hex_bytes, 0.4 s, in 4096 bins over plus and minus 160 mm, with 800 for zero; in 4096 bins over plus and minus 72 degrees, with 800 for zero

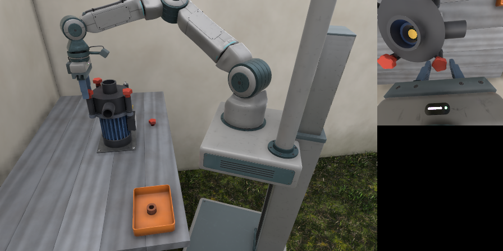R -366 376 834, 0 100 0, 17 0 -99, 47. Base. Camera 1401, 1 52 85, 100 -2 0

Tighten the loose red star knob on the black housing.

7FE7FB7FE8018017D8C16800800800
